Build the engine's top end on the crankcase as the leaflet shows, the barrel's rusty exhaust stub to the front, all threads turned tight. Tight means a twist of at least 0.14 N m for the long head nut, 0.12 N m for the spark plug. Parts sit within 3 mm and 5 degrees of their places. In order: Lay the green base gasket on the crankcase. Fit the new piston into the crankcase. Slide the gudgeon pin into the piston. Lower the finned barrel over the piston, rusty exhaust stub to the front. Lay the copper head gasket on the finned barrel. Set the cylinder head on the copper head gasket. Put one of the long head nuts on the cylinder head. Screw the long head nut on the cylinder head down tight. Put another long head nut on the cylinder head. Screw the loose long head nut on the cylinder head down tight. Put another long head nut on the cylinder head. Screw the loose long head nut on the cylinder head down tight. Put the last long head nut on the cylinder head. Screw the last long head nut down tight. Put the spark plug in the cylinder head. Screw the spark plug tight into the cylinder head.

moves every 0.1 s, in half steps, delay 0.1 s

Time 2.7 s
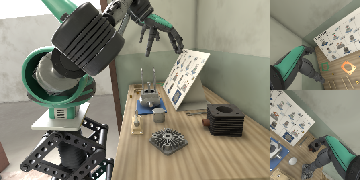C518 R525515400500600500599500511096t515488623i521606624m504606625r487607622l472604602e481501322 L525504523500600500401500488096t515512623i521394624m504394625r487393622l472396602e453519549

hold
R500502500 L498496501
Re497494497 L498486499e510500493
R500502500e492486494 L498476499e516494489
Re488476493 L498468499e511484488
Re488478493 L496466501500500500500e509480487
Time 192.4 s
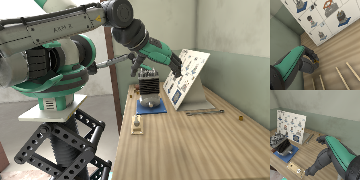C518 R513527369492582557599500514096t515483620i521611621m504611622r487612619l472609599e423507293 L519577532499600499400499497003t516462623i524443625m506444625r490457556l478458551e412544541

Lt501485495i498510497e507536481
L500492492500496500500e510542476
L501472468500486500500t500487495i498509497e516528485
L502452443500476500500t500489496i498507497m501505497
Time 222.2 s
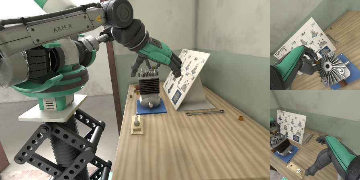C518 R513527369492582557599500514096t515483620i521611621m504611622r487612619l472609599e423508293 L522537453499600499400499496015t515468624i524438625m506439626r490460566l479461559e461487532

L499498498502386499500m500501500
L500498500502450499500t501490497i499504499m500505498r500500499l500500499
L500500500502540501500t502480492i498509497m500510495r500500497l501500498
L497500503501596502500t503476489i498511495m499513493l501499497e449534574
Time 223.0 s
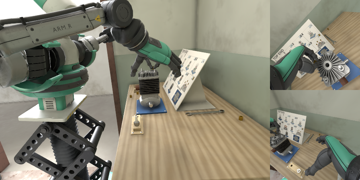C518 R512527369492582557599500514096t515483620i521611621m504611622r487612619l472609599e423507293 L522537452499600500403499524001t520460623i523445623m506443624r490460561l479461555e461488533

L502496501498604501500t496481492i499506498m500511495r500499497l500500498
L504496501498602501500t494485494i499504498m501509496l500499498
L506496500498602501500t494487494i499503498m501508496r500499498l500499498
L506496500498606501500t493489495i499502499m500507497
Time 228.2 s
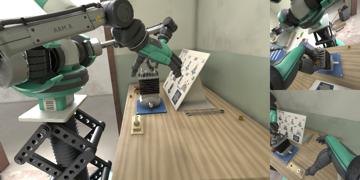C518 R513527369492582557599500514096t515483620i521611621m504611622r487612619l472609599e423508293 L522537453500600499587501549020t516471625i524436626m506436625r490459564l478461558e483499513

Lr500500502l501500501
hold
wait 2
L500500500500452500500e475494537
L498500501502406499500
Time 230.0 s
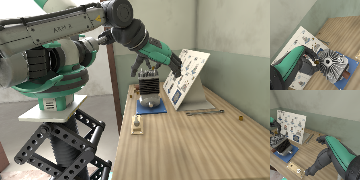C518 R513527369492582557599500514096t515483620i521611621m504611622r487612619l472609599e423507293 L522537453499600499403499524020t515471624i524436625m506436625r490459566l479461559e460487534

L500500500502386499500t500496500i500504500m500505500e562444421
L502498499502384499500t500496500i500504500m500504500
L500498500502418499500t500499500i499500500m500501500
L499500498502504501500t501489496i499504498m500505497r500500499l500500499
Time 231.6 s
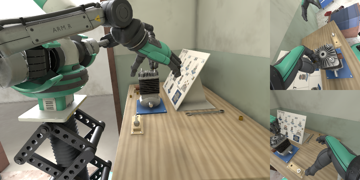C518 R512527369492582557599500514096t515483620i521611621m504611622r487612619l472609599e423508293 L521537453500600501481499598002t519461623i523445624m505443625r490458557l479459552e462498535

L505496496498616501500t493489496i499503499r500499499e580508426
L505496494498618501500t493490496i499502499m501507497
L505496494498618501500t492490496e567486411
L504496493501568502500t496495498i500501499m500504498
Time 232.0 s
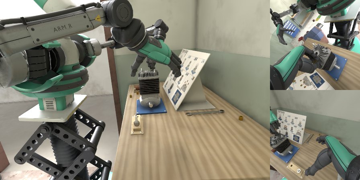C518 R513527369492582557599500514096t515483620i521611621m504611622r487612619l472609599e423507293 L522537453500600500567500574003t519462623i523445624m506442625r490457556l478458551e480500518

L502496493501478502500t501500500i500501500m499501500
L500496494500412500500t501501500i500501500m499500500
L499496498500388500500t500501500i499500500m499498500e434496578
L499498498500384500500t499500499i500499499m500497499
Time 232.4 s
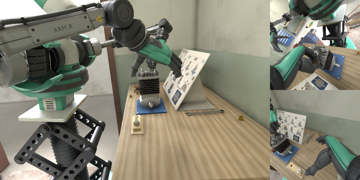C518 R513527369492582557599500514096t515483620i521611621m504611622r487612619l472609599e423508293 L522537453500600501550500586007t519465624i524443625m505442625r490457556l478458551e473499526

L499498498498384501500t500501499i500498499m500497499
L499498498498386501500t500502499i500497499m500497500e429484550
L498500499500390500500i500498500
L498498499499394498500
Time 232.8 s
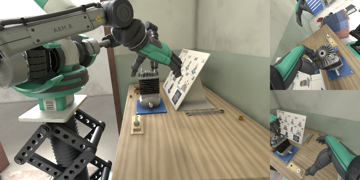C518 R513527369492582557599500514096t515483620i521611621m504611622r487612619l472609599e423508293 L522537453499600500470499595013t519467623i523440623m505438624r490457556l478458551e459496537

L499498498499396498500i500501500
L499498498500398500500t498502501i500499501m500499500r500501502l500501501
L499500498500396500500t497503501i500498501m501498500r500502506l500502505e513464481
L502500499500394500500t497503501i500497501m501500500r500502510l501502509
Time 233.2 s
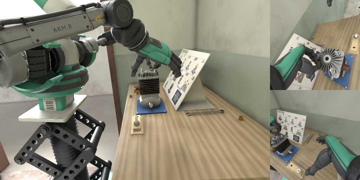C518 R513527369492582557599500514096t515483620i521611621m504611622r487612619l472609599e423508293 L522537453499600500419499558014t518468623i524440624m505437625r490458556l478459551e456493538

L502500499500390500500t498498501i500502501m501504501
L500500500502386499500t499497501m500504501r500500504e560444428
L500500500502384499500t499496500i500504500m500505500l500500501
L500500500502390501500i500502499m500502499e560454409
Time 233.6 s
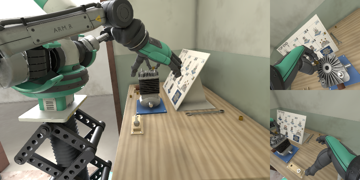C518 R513527369492582557599500514096t515483620i521611621m504611622r487612619l472609599e423508293 L522537452499600498401499484013t515468624i524439626m506440626r490460566l479461560e465484528

L500500500502458501500t501489496i499506498m500506497r500500498l500500498
L500498500502546501500t502480492i498510496m499510495r500500497
L499498502501600502500t503475490i498512496m499513494r500500497l501500497e448538576
L499498502500614500500t502478491i499508497r500500497
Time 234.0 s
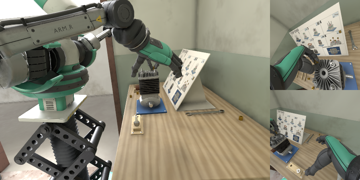C518 R513527369492582557599500514096t515483620i521611621m504611622r487612619l472609599e423508293 L522537452499600499406499466004t516463623i523445624m505442625r490460564l479461558e466482526

L501498502500612500500r500500497l501499497
L502498499500608500500i498509497r500500497e453548552
L502498499500606500500t499480492i498508497r500500497l500500498
L502498499498604501500t498483493i498506498m501510496r500499497l500500498
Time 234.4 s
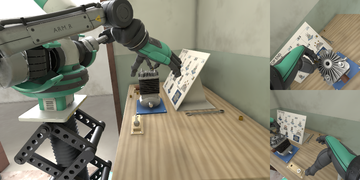C518 R513527369492582557599500514096t515483620i521611621m504611622r487612619l472609599e423508293 L522537453499600500410499544003t517462623i523445624m505443625r490460560l479460555e457492537

L504498499498602501500t497487495i499504499m501507497l500500498
L504496499498600501500t497489496i499503499m500506497r500499498l500499498
L504496499498602501500t496490497i499502499m500505498
L504498499498608501500t496492497i500501499m500504498r499499498l500499499
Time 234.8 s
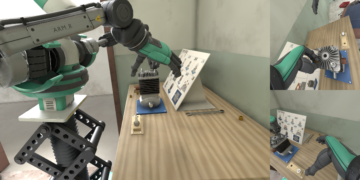C518 R512527369492582557599500514096t515483620i521611621m504611622r487612619l472609599e423508293 L522537453500600501462499593004t517463624i523445625m506443625r490459558l479460552e460498536

L503498497499614502500t496493497l500499499
L503496497499616502500t496494498r500499499
L501496496499616502500t497492497i499503499m500505497r500499499e575500423
L501498496501616502500t498488496i498506498m500506497
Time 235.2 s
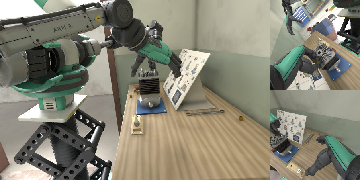C518 R513527369492582557599500514096t515483620i521611621m504611622r487612619l472609599e423508293 L522537453501600500541500591005t515463623i524443625m506443625r490458556l478458551e475500524

L499498496501610502500t499490497i499505499m500505498r500499500e560488415
L498498494501572502500t500497499i500502499m500502499r500500501
Lt500501500i500499500m500499500r500501500
L497496497501506502500t500502500i500498500m500498500
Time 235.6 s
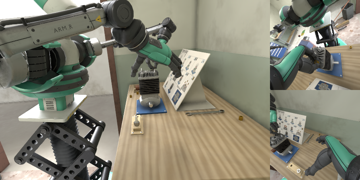C518 R513527369492582557599500514096t515483620i521611621m504611622r487612619l472609599e423508293 L522537453500600499586500552005t515463624i524443625m506443625r490457556l478458551e482499514

Lt500502500i500498500m500497500
L499498498t500502500i500497500m500497500
Lt500503500i500497500m500496501
hold
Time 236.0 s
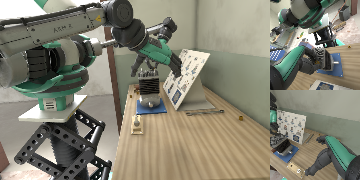C518 R513527369492582557599500514096t515483620i521611621m504611622r487612619l472609599e423508293 L522537452500600499587501549012t515467624i524440625m506440625r490458556l478458551e483499513

Li500498500m500497500r500501502l500501501
Lt500501500r500501504l501503503
Lt500501500i500498500r500501507l501502505
Ll500501503
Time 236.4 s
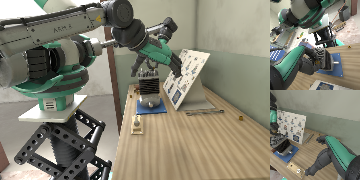C518 R513527369492582557599500514096t515483620i521611621m504611622r487612619l472609599e423508293 L522537453499600499587501549017t515469624i524437625m506436625r490459559l479461553e483499512

Lt500501500r500501503l500500502
Lr500500502l500500502
Lr500500502
Lr500500502
Lr500500502l500500502
L498500501500492500500
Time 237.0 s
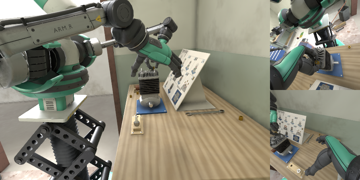C518 R513527369492582557599500514096t515483620i521611621m504611622r487612619l472609599e423508293 L522537453499600499587501549019t515470624i524436625m506436625r490460565l478461557e483499512

L498500501500454500500
L499500502502412499500l501500501e455500566
L499498502500388500500
L499498502500382500500t500499500i499501500m500502500e426490581
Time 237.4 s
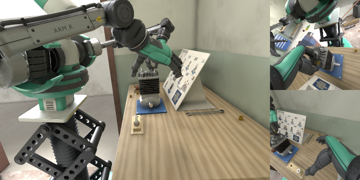C518 R513527369492582557599500514096t515483620i521611621m504611622r487612619l472609599e423507293 L522537453500600501559500581019t515470624i524436625m506436625r490460566l479461559e475499524

L498500501500382500500t500497500i499503500m500504500
L498498499499384498500m500504500
L498498499498388499500t500497500i500503500m500504500
L499498498498398499500t500497500i500503500m500503500e450484529
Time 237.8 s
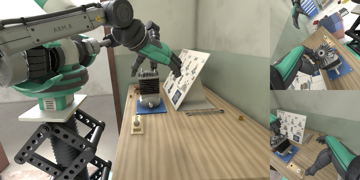C518 R513527369492582557599500514096t515483620i521611621m504611622r487612619l472609599e423507293 L522537453499600501490499599014t515468624i523438625m506439625r490460566l479461559e464497534

L499498498498464499500i500503500
L499498498499544498500t501495499i500501500m500502499r500500499e521516492
L502500499500594500500t502483494i499506497m499507496r500500497l500500498
L502502499501610502500t503475490i498510496m499511495
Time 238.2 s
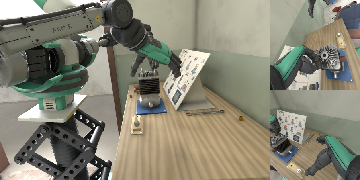C518 R512527369492582557599500514096t515483620i521611621m504611622r487612619l472609599e423508293 L522537453500600500464500593009t515466624i523442625m506442625r490460566l479461559e460497537

L501500498498616501500t502475489i498510496m499511495r500500497l501500497e572508441
L501498498498618501500t501475488i498511496m500510495r500500497
L501498496500618500500t500476489r500500497l501499497
L499498496500616500500t499479491i498511496m500507496l500500498e567488411
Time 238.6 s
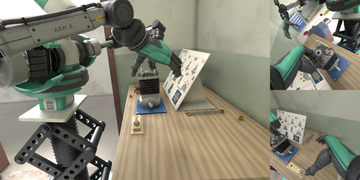C518 R513527369492582557599500514096t515483620i521611621m504611622r487612619l472609599e423508293 L522537453500600500543500590002t518462623i523443624m505446623r490460562l479461556e473500526

L497498497501588502500t499490496i499505498m500504498r500500499l500500499
L497498497501542502500t499500500i500500499m500499500r500500502l500500502
L497498497502512499500t499501500i500499500m500498501r500500502l500500502
Lt498501500i500498500m500497501
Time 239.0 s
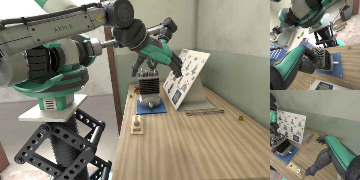C518 R513527369492582557599500514096t515483620i521611621m504611622r487612619l472609599e423507293 L522537453499600499586501550003t519463623i523442624m505447623r491460561l479461555e483499513

Lt498501499i500498500m500496500
Lt499501499i500497500m500496500
Lt499501499i500499500m500496500
Lm500498500
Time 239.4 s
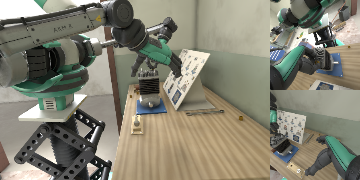C518 R513527369492582557599500514096t515483620i521611621m504611622r487612619l472609599e423507293 L522537453500600500587500549010t518466623i523439624m505443623r491460562l479461556e483499513

Lt499500500i500501500
Lm500501500
Lt499499500
Lt500499500
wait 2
L500500500500460500500
L500500500500418500500t500499500e456496563
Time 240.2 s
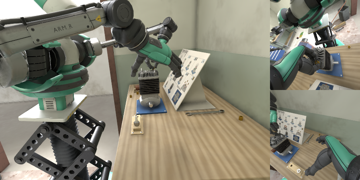C518 R513527369492582557599500514096t515483620i521611621m504611622r487612619l472609599e423507293 L522537452500600500586500552011t518467623i523439624m505442623r491460562l479461556e482499515

L499498502500400500500
L497498503500398500500
L496500501500398500500
L498498499499398498500e433490562
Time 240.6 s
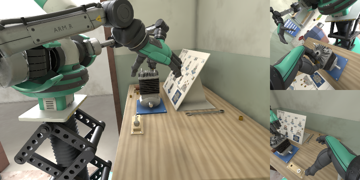C518 R513527369492582557599500514096t515483620i521611621m504611622r487612619l472609599e423507293 L522537453499600501531499595011t518467623i523439624m505442623r491460562l479461557e470499529

L499498498499398498500
L498498501498398499500t497504501i500499501m501499502r499500504l500500503
L498498501498398499500i500501501m501501502
L498500499499406498500i500502501e469478514
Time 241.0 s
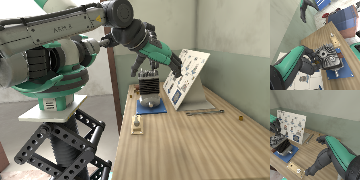C518 R513527369492582557599500514096t515483620i521611621m504611622r487612619l472609599e423508293 L522537453499600500459500591013t516468624i523439625m506441625r490460565l479461558e458496538

L499498498500440500500i500504500m500503500
L501498498498476501500t500497500i500501500m500501500
Lt501485496i499506498m500506497r500499498l500500499
L501500502500506500500t503472490i498512495m499512494r500500497l501500497
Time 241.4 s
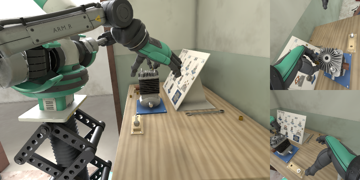C518 R513527369492582557599500514096t515483620i521611621m504611622r487612619l472609599e423508293 L522537452500600499430500571011t515469624i523442625m506443625r490460566l479461559e456494538

L499500502502542499500t504469486i498514494m499514492
L500498500500578500500t504468485i498514494m499515492r500500497l501499497
L502498499500598500500t503469484i497515493m500516491r500500497
L501498498498602501500t502470485i496515493m500516491l500500498e553510469
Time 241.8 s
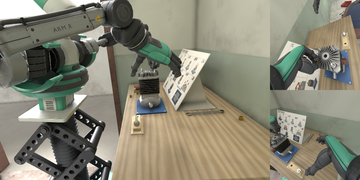C518 R513527369492582557599500514096t515483620i521611621m504611622r487612619l472609599e423508293 L522537453500600500460500592002t517463623i524445624m505446624r490460562l479460556e460497537

L501496498498602501500t500473487m501514493r500500497l500500498
L503496497500602500500t498476489m502509495l500500498
L503496495500602500500t496478490m502505497r500499497l500499498e568502436
L503496495500602500500t494481492i499515494m502502499l500499498
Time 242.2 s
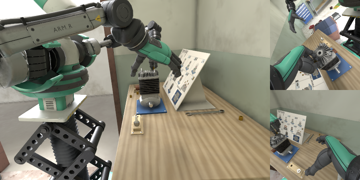C518 R513527369492582557599500514096t515483620i521611621m504611622r487612619l472609599e423508293 L522537453500600500532500595000t521460622i522443625m504453621r490460559l478460553e473499526

L501496496500602500500t492483493i500512496m501500500r500499498l500499498e563498423
L501498496500596500500t495488496i499508497
L499498496501562502500t497496499i499503499r500500501l500500501
Lt499501500i498500500m500498501
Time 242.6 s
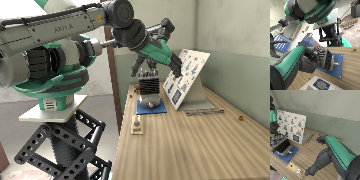C518 R513527369492582557599500514096t515483620i521611621m504611622r487612619l472609599e423508293 L522537453500600499584501554000t523461623i523442625m505455620r490459557l478459551e483499513

L498498499502504499500t498501499i499500499m500496501
Lt498502499i499499499m499495501
Lt498502499i499499499m500494502
Lt497505500i500495500m499488503r500500501l500501501
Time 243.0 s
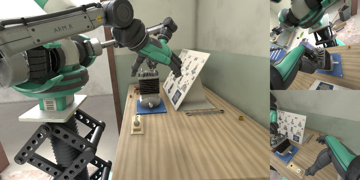C518 R513527369492582557599500514096t515483620i521611621m504611622r487612619l472609599e423508293 L522537453500600499587501550001t523464623i522440625m505454619r490459558l478459553e483499513

Lt494506501i501494500m500482505r500500502l500500502
Lt493507502i502496501m501480506l501502503
Lt495503501i501500500m502489503r500500502l501501503
Lt498501501m501498501r500500502l500500503
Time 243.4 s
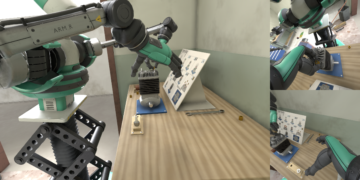C518 R513527369492582557599500514096t515483620i521611621m504611622r487612619l472609599e423508293 L522537453500600500587501550021t516471624i523435625m505434625r490459560l478460555e483499513

Li500501500m501503500r500500502l500500503
Lr500500502
Lr500500502
Lr500500502l501500501
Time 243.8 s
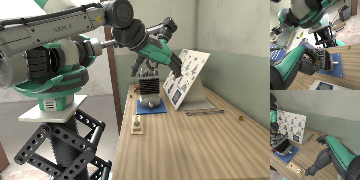C518 R513527369492582557599500514096t515483620i521611621m504611622r487612619l472609599e423508293 L522537453500600500587501550020t515471624i523436625m506436625r490460563l478460559e483499513

Lr500500502
Lr500500502
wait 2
L500500500500460500500e481494529
L500500500500420500500
L499498502500400500500
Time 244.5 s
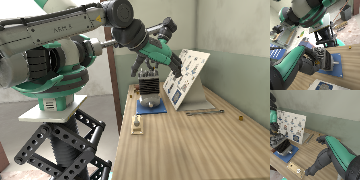C518 R513527369492582557599500514096t515483620i521611621m504611622r487612619l472609599e423508293 L522537452500600500581500558020t515471624i523436625m507436625r490460566l479460559e482499515

L497498503500398500500e438498573
L498498501499398498500
L498498499499398498500
L498500499498398499500e433490549
